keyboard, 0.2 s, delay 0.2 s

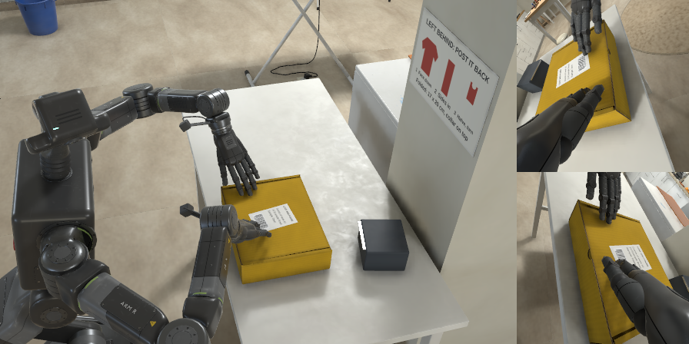R -56 1113 953, -5 99 -10, 48 11 87, 28, tips 56 104 74, 27 143 96, 8 150 104, -17 142 101, -40 122 85. L -90 1114 1256, -6 99 10, -55 -11 83, 30, tips 56 -104 75, 27 -144 97, 4 -153 102, -18 -145 98, -40 -123 86. Base. Camera 1187, 0 66 75, 100 0 0

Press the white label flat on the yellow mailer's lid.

R> d11 w4 x2 middle 0 0 2 L> x15 middle 0 0 1
